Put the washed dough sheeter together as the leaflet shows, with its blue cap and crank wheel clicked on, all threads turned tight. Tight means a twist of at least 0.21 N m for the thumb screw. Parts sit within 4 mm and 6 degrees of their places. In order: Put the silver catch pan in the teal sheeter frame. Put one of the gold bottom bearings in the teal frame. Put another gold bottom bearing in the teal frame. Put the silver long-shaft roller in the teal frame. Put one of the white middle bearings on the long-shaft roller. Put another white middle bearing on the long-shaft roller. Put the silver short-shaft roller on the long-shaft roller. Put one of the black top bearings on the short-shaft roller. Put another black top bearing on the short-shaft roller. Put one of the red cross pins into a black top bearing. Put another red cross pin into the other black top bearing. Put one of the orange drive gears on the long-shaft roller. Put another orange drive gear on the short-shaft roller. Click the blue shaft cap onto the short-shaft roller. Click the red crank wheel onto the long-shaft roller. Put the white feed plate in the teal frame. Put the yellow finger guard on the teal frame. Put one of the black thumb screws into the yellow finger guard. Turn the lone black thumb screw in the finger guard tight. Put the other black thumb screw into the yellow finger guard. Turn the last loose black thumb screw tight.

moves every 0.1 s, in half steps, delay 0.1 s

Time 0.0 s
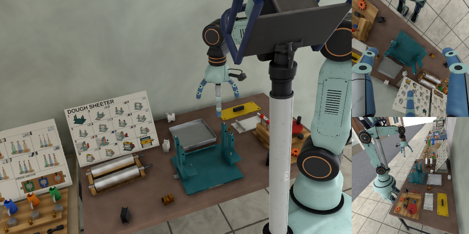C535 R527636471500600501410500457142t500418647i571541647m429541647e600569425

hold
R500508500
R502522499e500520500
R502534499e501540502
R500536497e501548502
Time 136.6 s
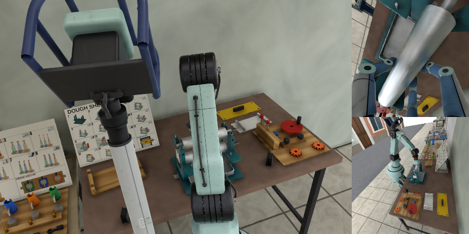C535 R514699496499600500469500595044t500460647i517518643m483518643e509586426

R500526497
R502522499
R500514500
R500506500
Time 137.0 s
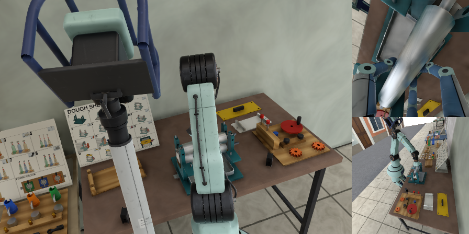C535 R514706496499600500469500595044t500460647i517518643m483518643e509587429

hold
hold
R500504500t500513497i495493497m505493497
Rt500499500i500500501m501500500
Rt500498500i502501500m498501500
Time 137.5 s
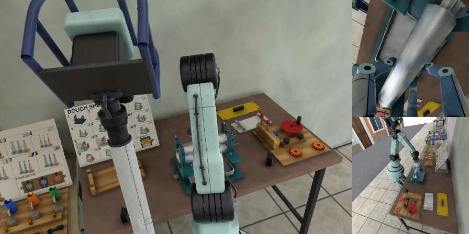C535 R514707496499600500469500595043t500460647i516518643m484519643e509588430

Rt500496500i504501501m495502501
Rt500491500i517506502m483506502
Rt500487500i526510503m474510503
Rt500494500i523506502m480505502
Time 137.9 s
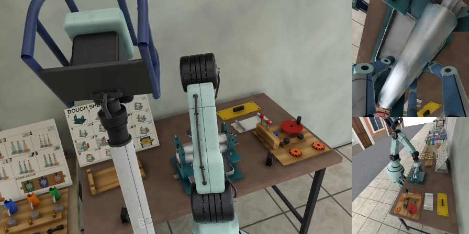C535 R514707496499600499469500595062t500452647i526522645m474523644e509588430

Rt500501500i512502501m489501501
Rt500503500i504499501
Rm498499501
hold
Ri500499500
hold
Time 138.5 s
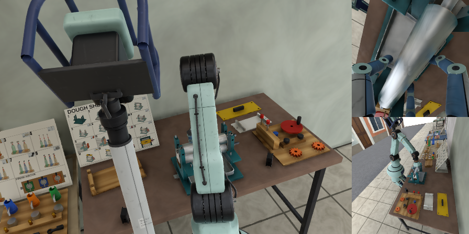C535 R514707496499600500469500595084t500450647i543526647m457525647e509588430

hold
R500474500
R500444500
R500420500
R504410499500498500500
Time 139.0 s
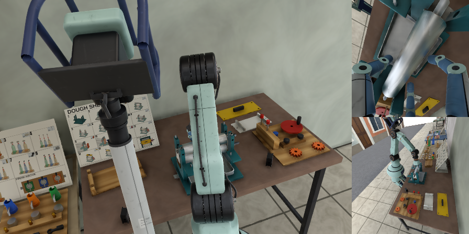C535 R514699496499600500469500595084t500450647i543525647m457525647e509586427

R520406500500492500500
R540410501498486501500
R564430501498478501500
R586454500500470500500
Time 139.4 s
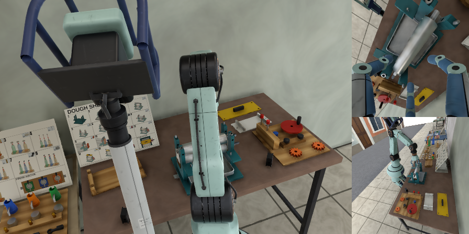C535 R520679496499600500462500592084t500450647i543525647m457525647e510582417

R598478499499466498500
R600496499499464498500
R603512500500464500500
R602524498502466499500
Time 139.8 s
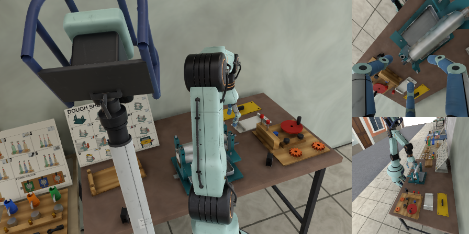C535 R541675495498600499439500579084t500450647i543525647m457525647e514582418

R599534498500466497500
R598544499500466497500
R592554501500468497500
R588560499500470497500
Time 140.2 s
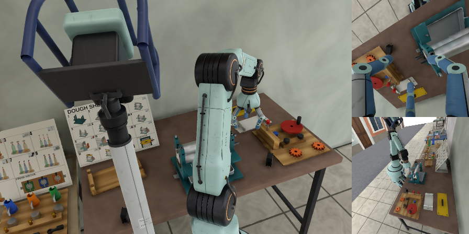C535 R563683495499600499421499561084t500450647i543525647m457525647e522586425

R580568499502472499500
R573576499502474499500
R562584500500478497500
R550590498500484497500
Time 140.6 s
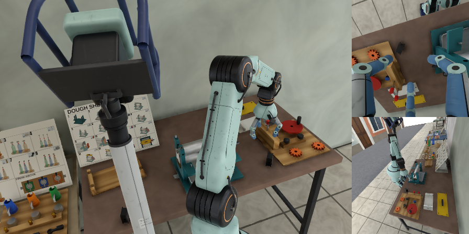C535 R580698495499600499410499544084t500450647i543525647m457525647e533592434

R534590500502490499500
R520584500502492499500
R509558499
R503532498
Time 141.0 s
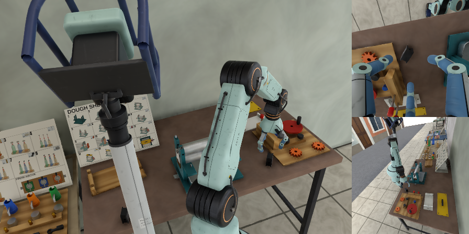C535 R587716495499600499407499536084t500450647i543525647m457525647e541601442

R502512499
R500504500
hold
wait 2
R503522500t500512500i490494500m510494500
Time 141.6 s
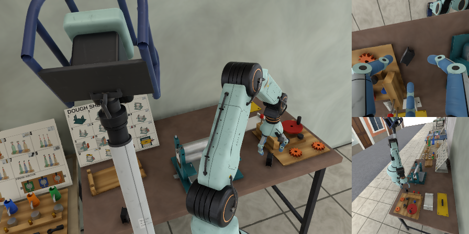C535 R587719494500600500407500536084t500450647i543525647m457525647e542602443

R504544499502502499500
R503544500t500507500i494496500m506496500
R500534500t500506498i492495498m508495498
R500526500t500503500i497498500m503498500
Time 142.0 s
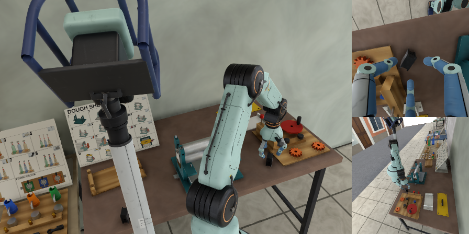C535 R588725494500600500407500537065t500460647i535520647m465521647e544605445

R500526500t500508499i491495498m509494498
R500526500t500500501i501501501m499500501
R500522500
R500514500i504502501
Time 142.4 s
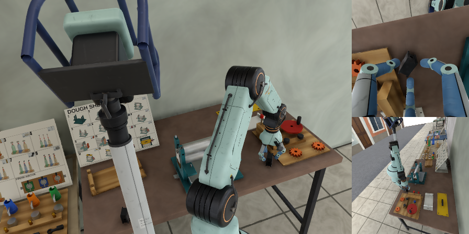C535 R588731495500600500407500537050t500466646i528516646m472516646e546608448

hold
hold
hold
Rt500513500i489494500m511494500
hold
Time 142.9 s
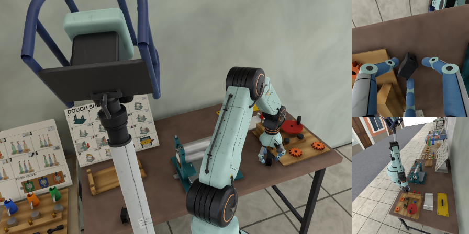C535 R588733495500600500407500537058t500463647i532518647m468518647e546609448

Rt500513499i489493499m512494499
Ri495497499m506497499
Rt500504498i497497498m504497498
Rt500509497i491494496m508493496
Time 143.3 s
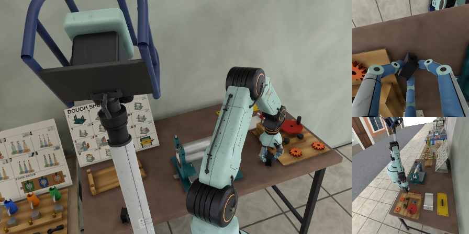C535 R588733495500600500407500537034t500475647i522513647m479513647e546609448

Rt500513494i485490493m514490493
Rt500515494i486490493m514489493
Rt500516493
Rt500515494i494490496m507489495
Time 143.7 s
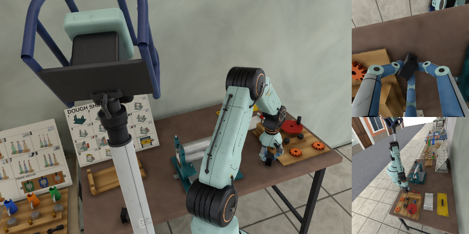C535 R588733495500600500407500537025t500476647i515512644m485512645e546609448

Ri491491495m510491494
hold
hold
R500476500
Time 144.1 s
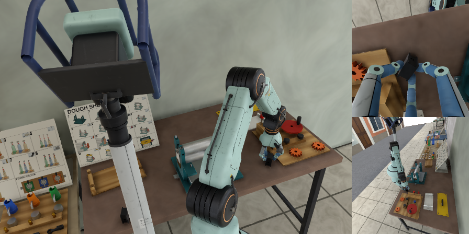C535 R588733495500600500407500537023t500476647i513512644m488512644e546609448

R500452500
R494428499498498501500
R487414502498494501500
R472408505500488500500
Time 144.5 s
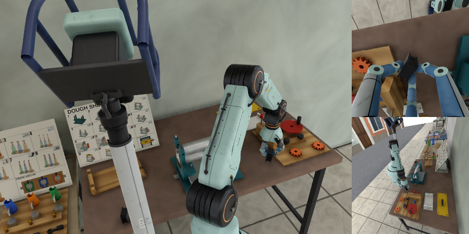C535 R588724494500600500407500537022t500476647i512512644m488512644e544604445

R456410507500482500500
R446416507498478501500
R440420509498474501500
R433424509501470502500
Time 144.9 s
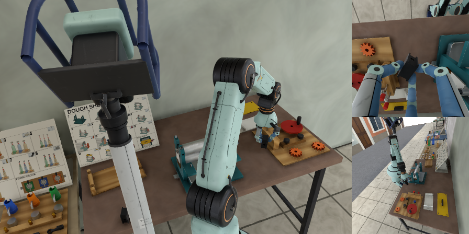C535 R579704496500600500403500525022t500476647i512512644m489512644e534595437

R428428510501470502500
R424432510498468501500
R422438512498468501500
R421442513498466501500
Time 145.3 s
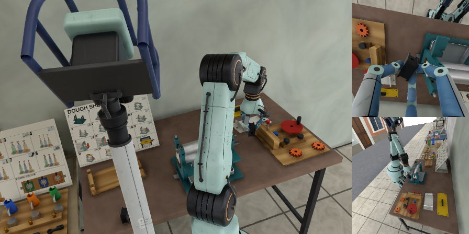C535 R563688498500600500400500502022t500476647i512512644m489512644e524588429

R418450512500466500500
R425474509500470500500
R439496507500474503500
R459504508500482503500
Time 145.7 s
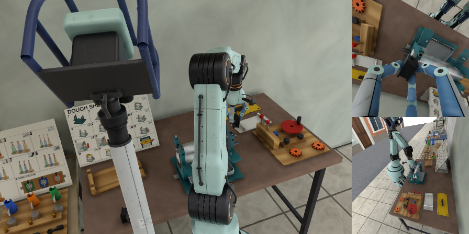C535 R546678500501600500403501478022t500476647i512512644m489512644e517585424

R478504504500492500500
R491502501500496500500
hold
hold
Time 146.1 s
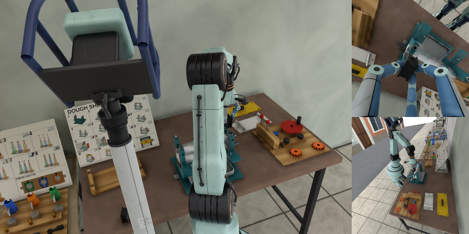C535 R540679501501600500405501469022t500476647i512512644m489512644e515585424

hold
hold
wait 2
R499506498501502492500
R497512500503502483500
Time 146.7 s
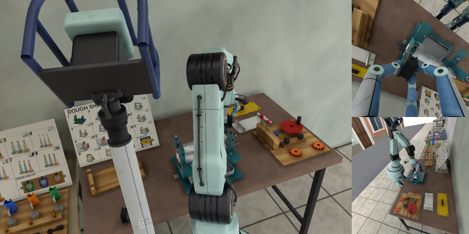C535 R540679501500600500405500469022t500476647i512512644m489512644e515585424

R497516500502500486500
R500518500
R502518499
R502518499
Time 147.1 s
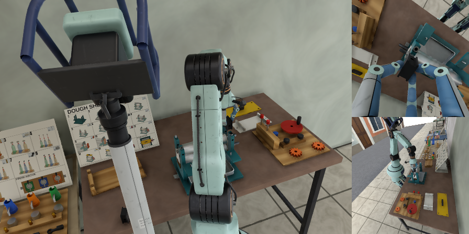C535 R540682501509600501405509469022t500476647i512512644m489512644e514585423

R500516500
R500518500
R500526500
R500532500
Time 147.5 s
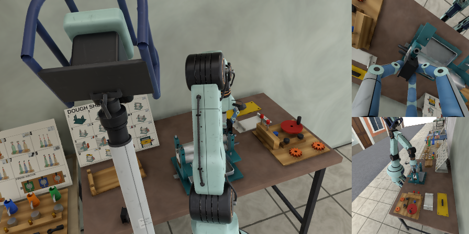C535 R540686501509600501405509469022t500476647i512512644m489512643e514585425

R500532500
R499530498
R499526498
R499520498
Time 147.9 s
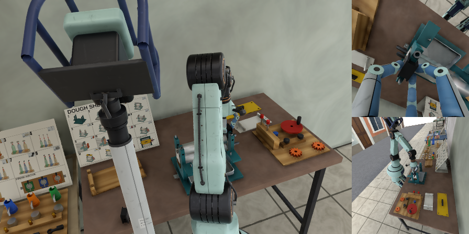C535 R540693501509600501405509469022t500476647i512512644m489512643e515587428

hold
R500504500
hold
hold
